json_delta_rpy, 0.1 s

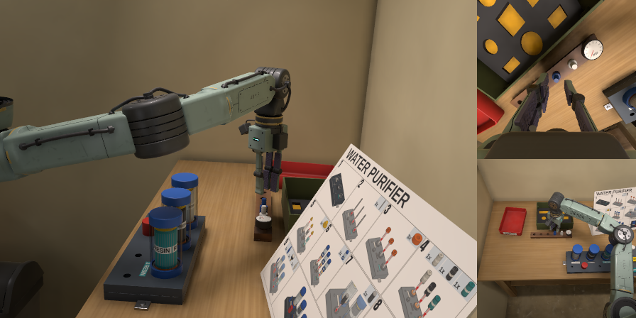R 808 105 93, 0 0 -100, -82 -58 0, 28. Base. Camera 530 -863 459, 20 94 -29, 98 -20 4

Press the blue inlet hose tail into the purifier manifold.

{"arm": {"position": {"x": 0.1, "y": 0.2, "z": -7.4}}}
